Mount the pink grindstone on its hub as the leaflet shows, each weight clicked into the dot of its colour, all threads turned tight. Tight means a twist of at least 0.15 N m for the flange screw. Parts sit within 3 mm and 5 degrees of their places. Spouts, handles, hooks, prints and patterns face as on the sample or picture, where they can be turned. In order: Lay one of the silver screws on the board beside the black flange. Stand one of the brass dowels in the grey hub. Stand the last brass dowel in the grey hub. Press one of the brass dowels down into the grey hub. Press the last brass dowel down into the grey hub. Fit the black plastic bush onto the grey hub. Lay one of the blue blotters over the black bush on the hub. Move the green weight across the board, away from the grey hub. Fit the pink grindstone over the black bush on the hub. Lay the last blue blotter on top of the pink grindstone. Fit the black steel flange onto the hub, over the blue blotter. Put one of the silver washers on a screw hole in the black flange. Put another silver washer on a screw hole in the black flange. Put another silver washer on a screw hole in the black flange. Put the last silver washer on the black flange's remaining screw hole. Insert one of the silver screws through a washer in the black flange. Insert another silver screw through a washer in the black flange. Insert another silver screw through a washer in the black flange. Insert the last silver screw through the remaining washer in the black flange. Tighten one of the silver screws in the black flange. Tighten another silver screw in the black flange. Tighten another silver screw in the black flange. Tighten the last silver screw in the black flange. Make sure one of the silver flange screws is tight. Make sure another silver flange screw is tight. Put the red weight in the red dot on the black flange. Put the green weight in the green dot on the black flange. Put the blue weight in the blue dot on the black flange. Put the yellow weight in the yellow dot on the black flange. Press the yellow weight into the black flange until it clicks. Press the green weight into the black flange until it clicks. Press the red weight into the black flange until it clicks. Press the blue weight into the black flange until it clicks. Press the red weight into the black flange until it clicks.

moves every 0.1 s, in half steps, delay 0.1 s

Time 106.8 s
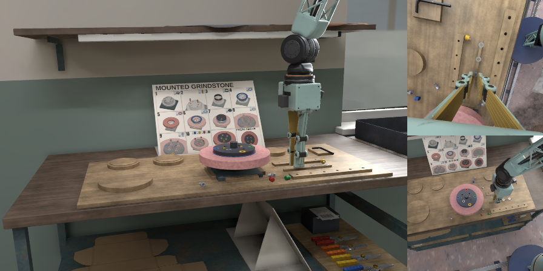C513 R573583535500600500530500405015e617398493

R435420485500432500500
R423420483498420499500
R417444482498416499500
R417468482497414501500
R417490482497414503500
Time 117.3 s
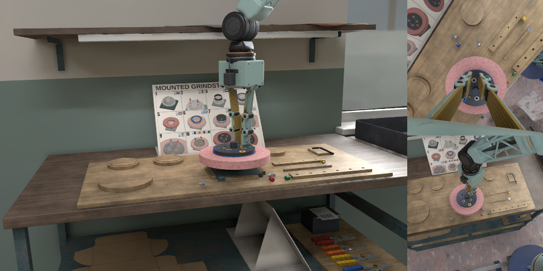C513 R531567541500600500569500427021e602404489

R595462499500520500500
R619472498500526500503
R629488499498528499500
R636496500499528497500
R636508500500528496500
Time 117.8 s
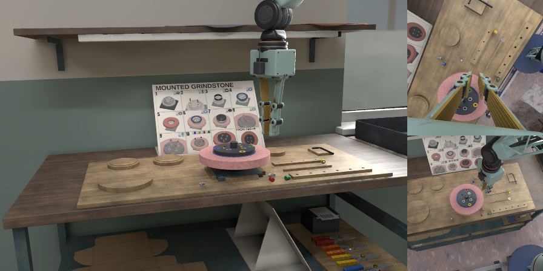C513 R557560541498600501553501415021e621393484

R636522498500528496500
R629542499498528495500
R620562500498526495500
R594572501500520496500
R563566499500512494500
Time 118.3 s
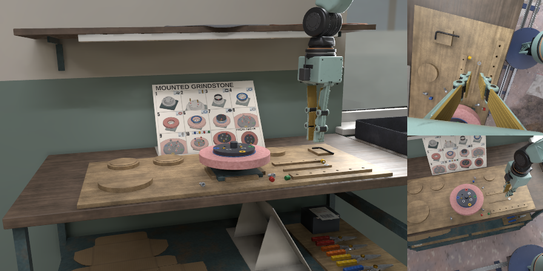C513 R591568541498600500530501405024e637388487

R533548498500506494500
R513528501
R502512501
R497504501501500498500
R500502500
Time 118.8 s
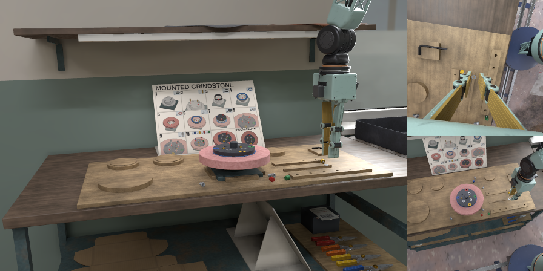C513 R601579541500600500524500403024e635391494

hold
hold
hold
R499502502
R499506502
R501516503
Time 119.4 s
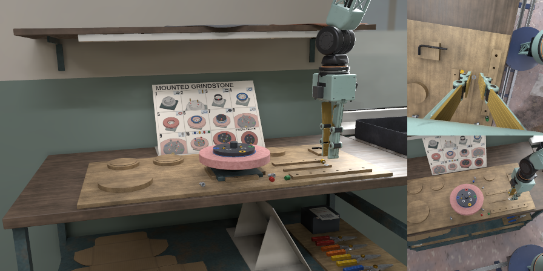C513 R601579541500600500524500403024e635392495

R501524503
R499530502
R499528502
R499518502
R500510500
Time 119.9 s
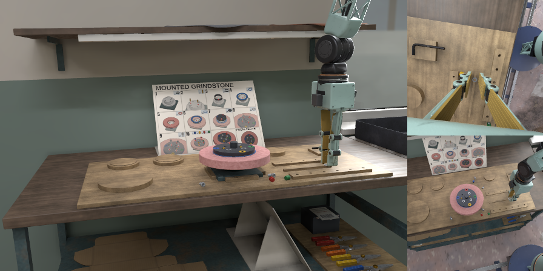C513 R601586542500600500524500403024e632395499

hold
hold
hold
R500500500500500500486
hold
hold
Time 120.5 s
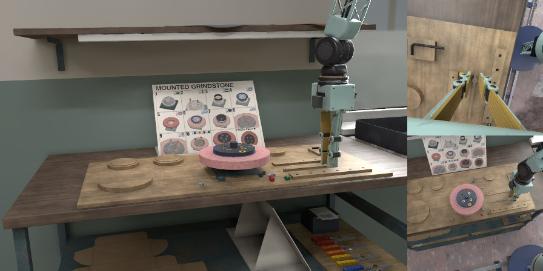C513 R600587542500600500524500403024e631396500

hold
hold
R500500500500500500494
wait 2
R494492500500496500500
R481480499500490500500
R451456498500476500500
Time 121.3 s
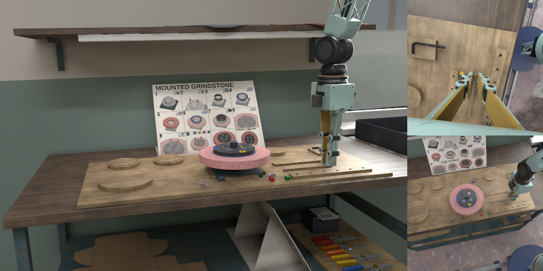C513 R599585542500600500526500403015e631395500

R421432499500460500500
R394410497500444500500
R376402498500434500500
R366412497497428501500
R364430496497428503500
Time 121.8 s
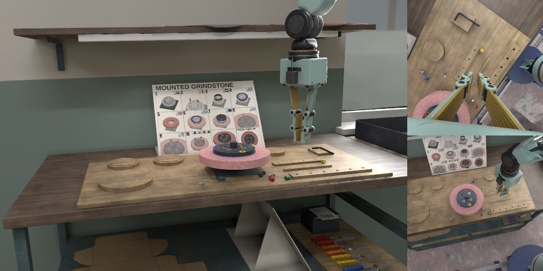C513 R574564541502600501567500425015e628391487

R363458498497428503500
R363480498499428504500
R361498497498428506500
R366506497498430506500
R374516498500434506500
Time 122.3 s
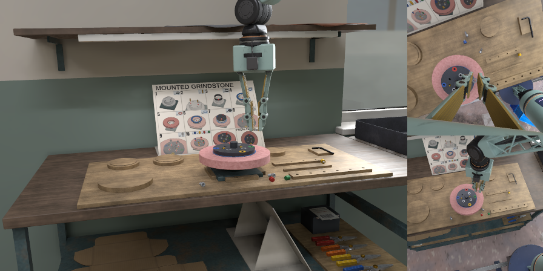C513 R538556539502600500599497483015e612397484

R389526497500442506500
R421534499500458506500
R452536501502474507500
R480528501502488505500
R494516500
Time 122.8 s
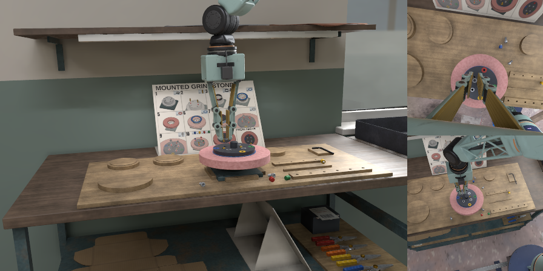C513 R516563539501600500597499523015e595408487

hold
R499502502
hold
hold
hold
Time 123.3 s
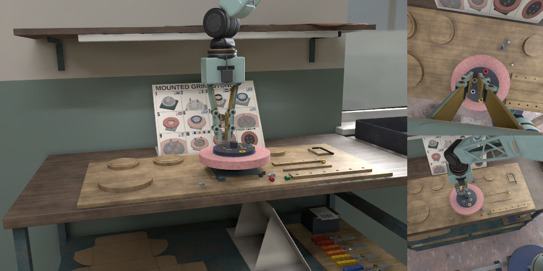C513 R516564539500600500597500523015e595408487

R500502500
R500506500
R500512500
R502514501
R502512501
R500508500
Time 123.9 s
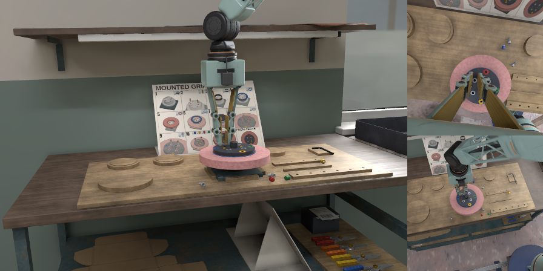C513 R516567539500600500597500523015e594409488

hold
hold
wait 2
R500500500500500500510
R500500500500500500506
hold
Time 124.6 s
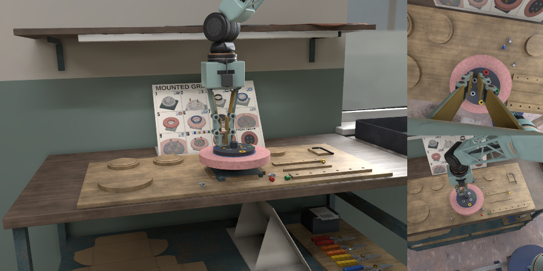C513 R516568539500600501597500523015e594410488

hold
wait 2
R501498503
R505492509500498500500
R512478524504498501500
R523460546507496503500
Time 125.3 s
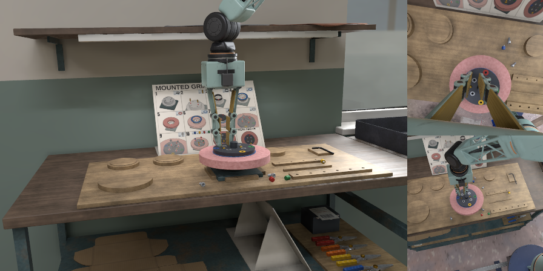C513 R516567540500600501597500524021e594409488

R537458570511494504500
R546476591515492506500
R551508604519492505500
R554540609521492506500
R550564602520492504500
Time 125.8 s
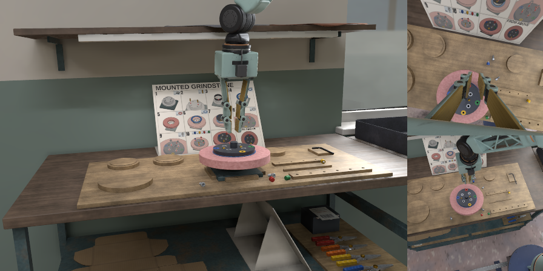C513 R526561560495599511596501529021e604405492

R544578590518492503500
R533572564516494502500
R521558540512498503500
R510538519508500501500
R503522508
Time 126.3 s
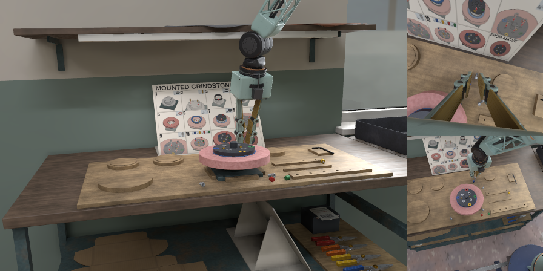C513 R536578580490597522594501535021e604412505

R499510502
hold
hold
hold
hold
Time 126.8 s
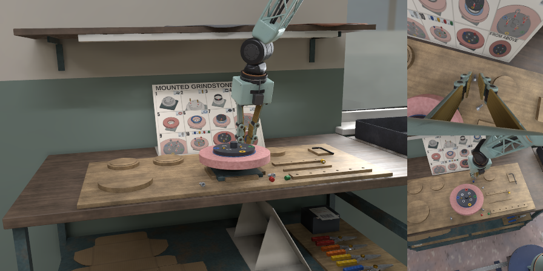C513 R537581581491597524594500535021e603413506

hold
R500502500
R500504500
R499512502
R499518502
R499522502
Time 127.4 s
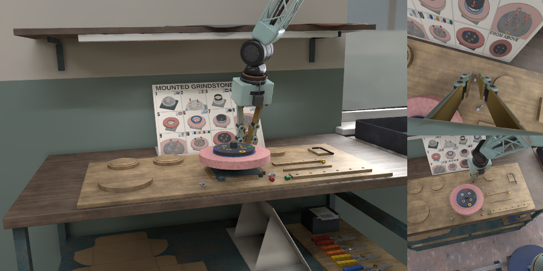C513 R537583582491597524594500535021e602414506

R499518502
R499512502
R500508500
hold
hold
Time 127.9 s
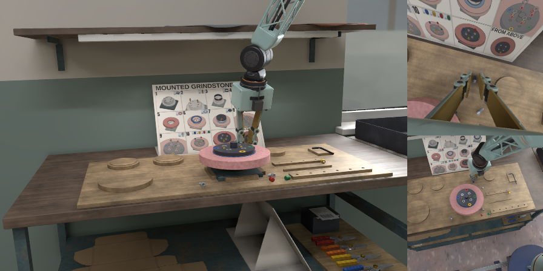C513 R536587582491597524594500535021e601416508

hold
R500500500500500500479
hold
hold
hold
hold
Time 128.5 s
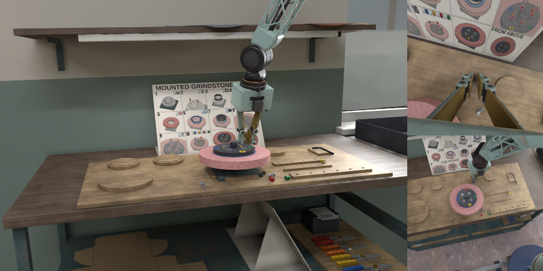C513 R536587582491597524594500535012e601416508

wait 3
R503496497
R509490495500502500500
R524478488500506500500
R538468481500510500500
R554464472498516499500
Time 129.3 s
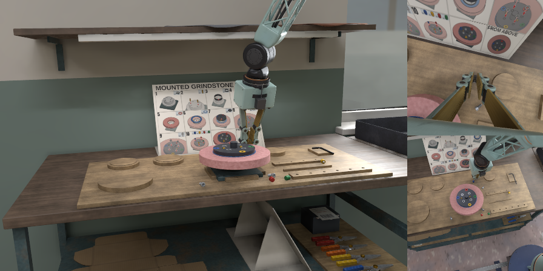C513 R540584580491596525595500532012e603414506

R565472466499518497500
R570490463499520497500
R570504463499520497500
R564520467497518497500
R551528473497514497500
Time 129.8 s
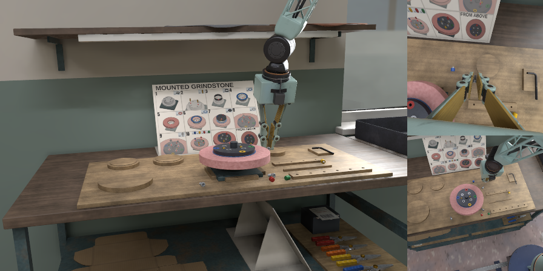C513 R557580571494596526599501516012e612404500

R534534483499510497500
R519528490499506497500
R509518495
R503510497
hold
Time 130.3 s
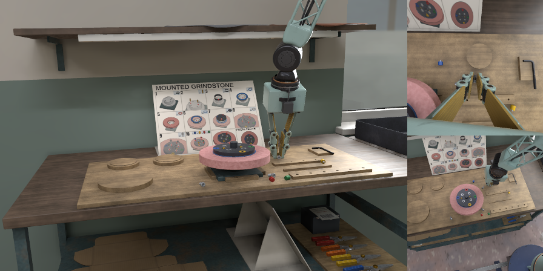C513 R564586568497597526600500510012e612405501

hold
hold
R500500500500500500510
R500500500500500500509
hold
hold
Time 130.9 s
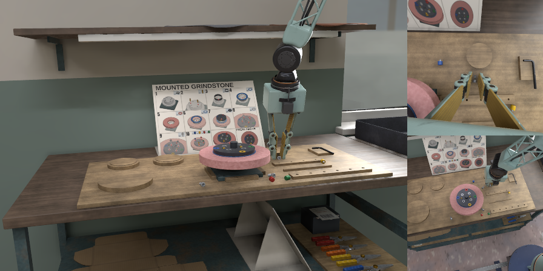C513 R564587568497597526600500510022e611405501

R500498500
R498492499498500499500
R501482496494500500500
R503472493489500500500
R504470489484500498500
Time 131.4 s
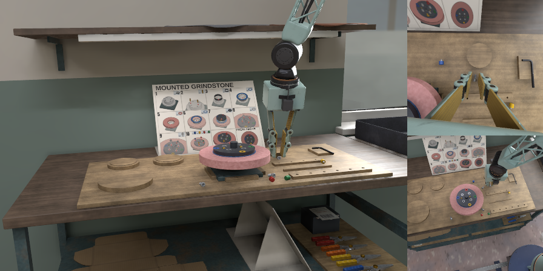C513 R564585567498597524600500510021e612404501

R501478486477500498500
R502488484475500499500
R504496484475500499500
R503500488481500499500
R502502494487500499500
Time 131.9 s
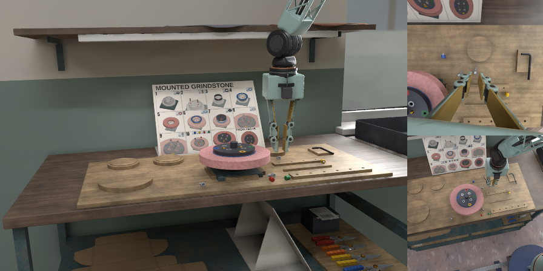C513 R565579563500600504600500510021e616404503

R501500496494500500500
hold
hold
hold
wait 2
R500504500
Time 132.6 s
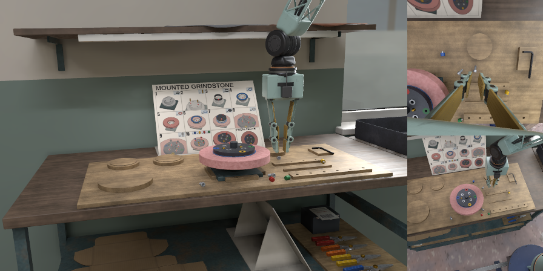C513 R565580562500600500600500510021e616405505

R500508500
R497516501
R497524501500498500500
R498528499
R498528499500498500500
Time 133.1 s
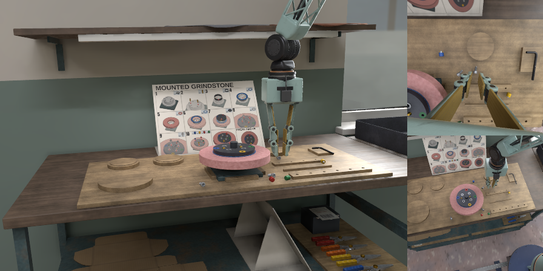C513 R565584562500600500599500511021e615407507

R498518499
R500510500
hold
R500502500500500500479
hold
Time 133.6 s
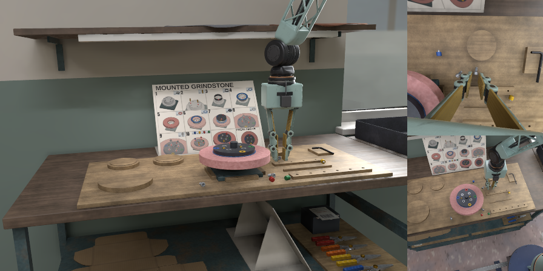C513 R565587562500600500599500511021e613409509

hold
hold
hold
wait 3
R498492495497502501500
R494482487493504506500
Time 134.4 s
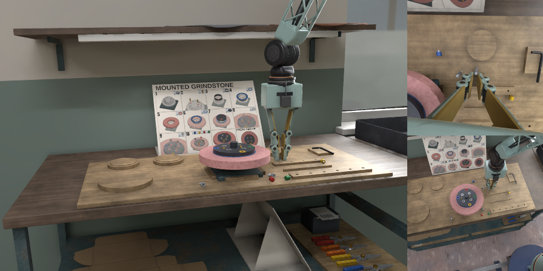C513 R565587562500600500599500511012e612409509

R490458470486512514500
R482436454479520522500
R474416440467528528500
R467410437458532531500
R461418442451532532500
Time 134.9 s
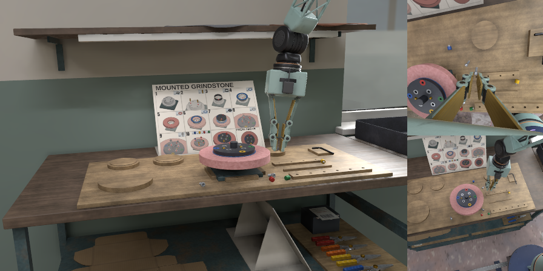C513 R561574553486598488599513496012e622401504

R456434448446532533500
R454460458444530534500
R452480468442530533500
R450494480439528530500
R448496490438526527500
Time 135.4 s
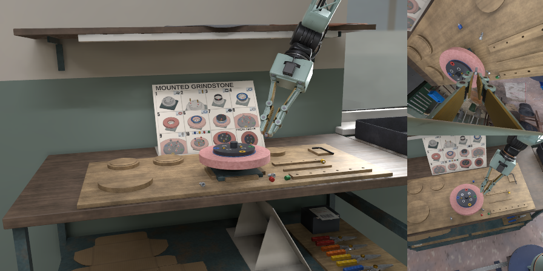C513 R550560539455578457587527458012e629403512

R446498500437522524500
R447500509437520523500
R448504516440518521500
R453506520447514520500
R467510519460510514500
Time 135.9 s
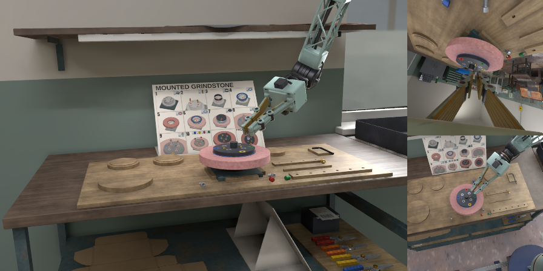C513 R536559539435539435573510432012e623427538

R480514513475506509500
R490512505
R496508500497504503500
R500504500
hold
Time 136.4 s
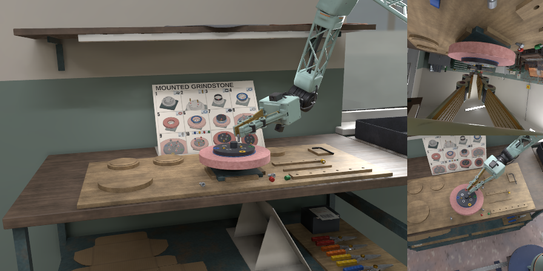C513 R531561542429521432569501428012e618441548

hold
hold
hold
R500502500
R500506500
R500512500
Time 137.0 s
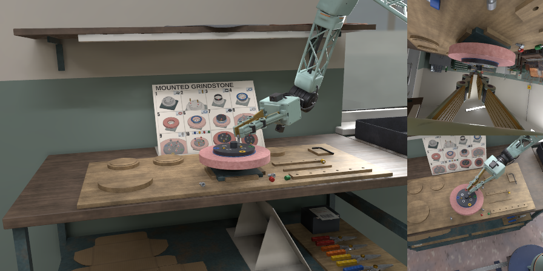C513 R531562542429521433569501428012e618441548

R501514498
R498512499
R498508499501500498500
hold
hold
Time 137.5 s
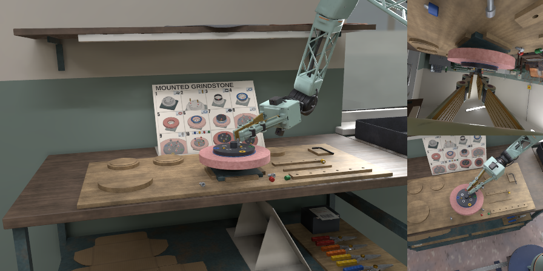C513 R531565542429521433569500428012e617443550

hold
hold
R502502501
R502506501
R501510498
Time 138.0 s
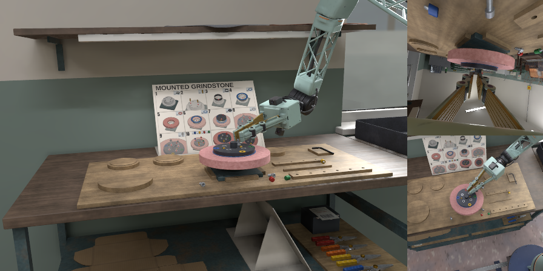C513 R531565542429522433569500428012e618443549

R501508498
R500506500
hold
hold
R500502500500500500510
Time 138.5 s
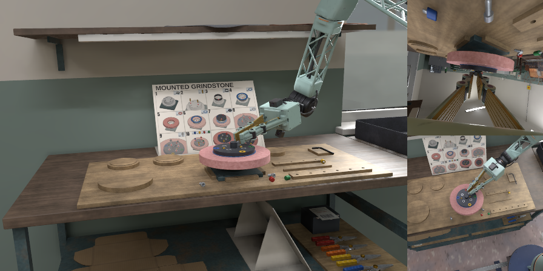C513 R531567542429521432569500428012e617444550

R500502500500500500507
hold
hold
R500496500
R500490500
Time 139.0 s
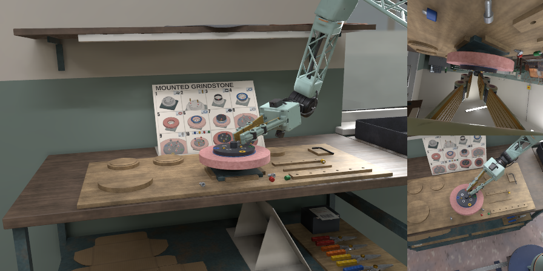C513 R531567542429521432569500428019e617445550

R497476497503500499500
R495456491509498499500
R487448480522496498500
R478458468538492496503
R470474456550486492500
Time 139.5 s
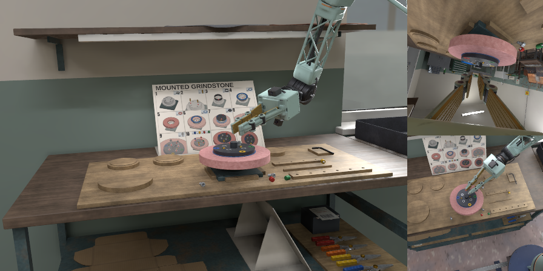C513 R529558539431529434570508429019e618435543

R466488450559482491500
R462498444563478488500
R463502442563476486500
R463502442562472484500
R464498445560468483500
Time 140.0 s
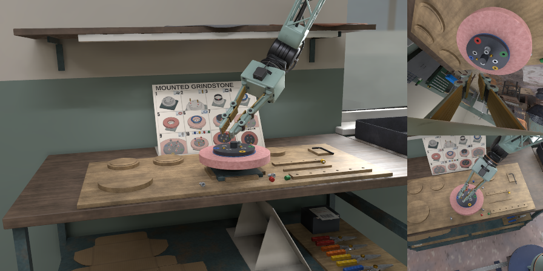C513 R520556524446566448584533457022e614411514

R463498447557466482500
R465500447551466479500
R465502447547466478500
R466508450544464476500
R466516450542462476500
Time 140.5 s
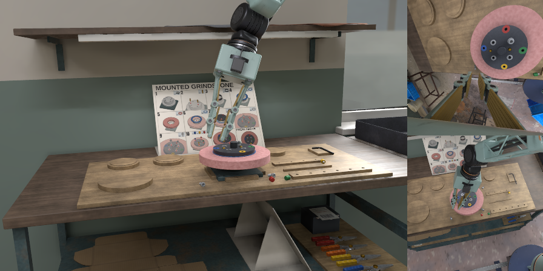C513 R510556510473592473596529502022e607400485

R466536450540462475500
R470554451534464475500
R475574464526472478500
R485582477517482485500
R495570490509490493500
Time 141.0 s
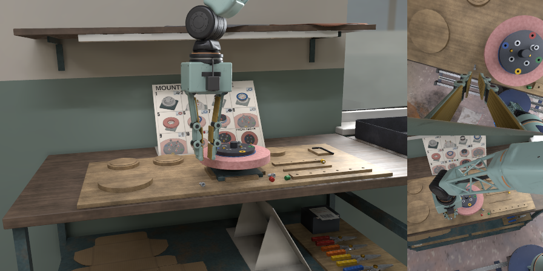C513 R502569499498600498593502537022e589406469

R501554496
R503532499
R502516501
R500504500
hold
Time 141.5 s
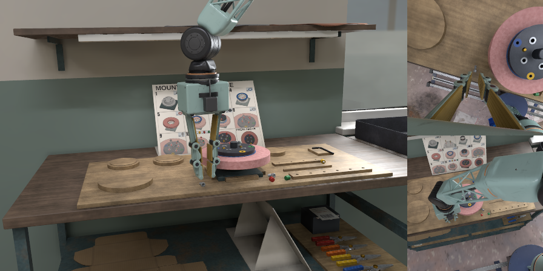C513 R502580498500600501592499540022e580412468

hold
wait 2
R500502500
R500506500
R498516499
R498524499
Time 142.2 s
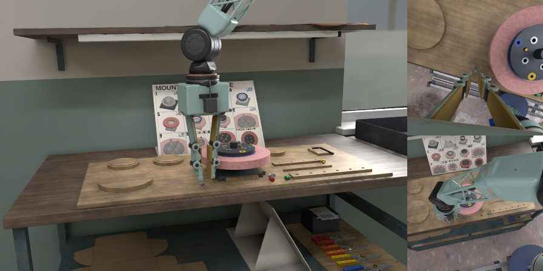C513 R502581498500600500592500540022e580412468

R498530499
R500528500
R500520500
R500508500
hold
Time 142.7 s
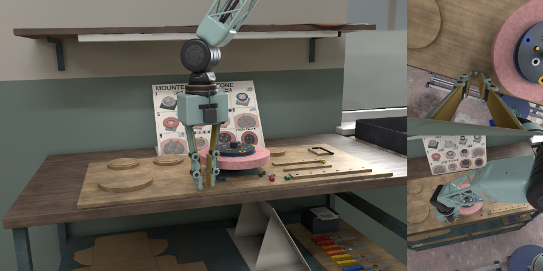C513 R501587498500600500592500540022e577416469

R500500500498500499478
hold
hold
hold
hold
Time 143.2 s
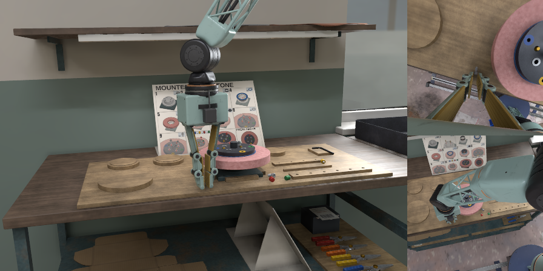C513 R501587498500600500592500540012e576416470

hold
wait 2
R502494501502496501500
R503486503503490497500
R505462509506478491500
R507442514510464485500
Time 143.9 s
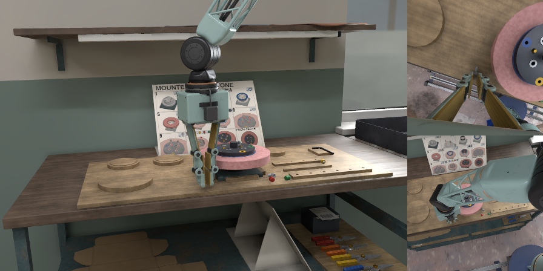C513 R502585498502600501589498545012e577415469

R512420518513448477500
R515412521516438470500
R518416526519436462500
R518432526521434459500
R517458528519434456500
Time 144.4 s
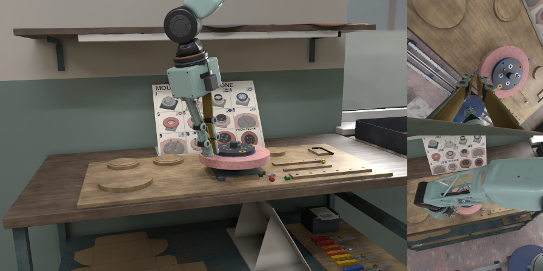C513 R505566503517597516558478578012e580411462

R518478526519436452500
R517494528518438449500
R518500526518440445500
R518500526518442443500
R518500526517446440500
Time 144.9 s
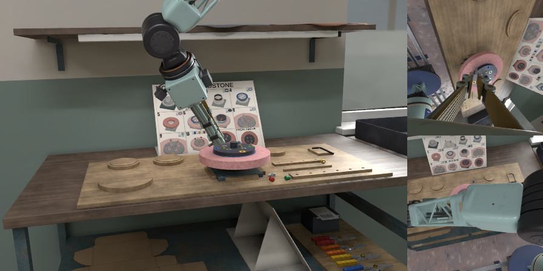C513 R511559511539579547485455588012e570418454

R516500526516448438500
R516500526516450433500
R516500524516452431500
R516500526516456431500
R515504523517464436500
